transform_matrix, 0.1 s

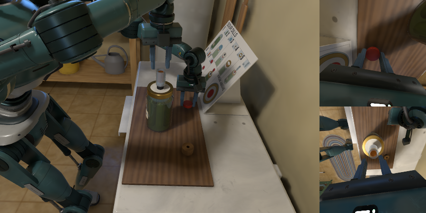R 479 -8 279, 1 0 -100, 98 20 1, 35. L 601 105 45, 0 1 -100, -100 5 0, 39. Base. Camera 483 -623 608, 0 78 -63, 100 3 4
right matrix: -0.197 0.980 0.007 0.479 0.980 0.197 -0.003 -0.008 -0.005 0.006 -1.000 0.279; gripper: 0.035
left matrix: -0.051 -0.999 -0.002 0.601 -0.999 0.051 0.006 0.105 -0.006 0.002 -1.000 0.045; gripper: 0.039
base: 0.000 0.000 0.000

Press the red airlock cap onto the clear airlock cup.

right matrix: -0.196 0.981 0.006 0.469 0.981 0.196 -0.004 -0.056 -0.005 0.006 -1.000 0.284; gripper: 0.070
left matrix: -0.050 -0.999 -0.004 0.594 -0.999 0.050 0.006 0.099 -0.006 0.004 -1.000 0.085; gripper: 0.000
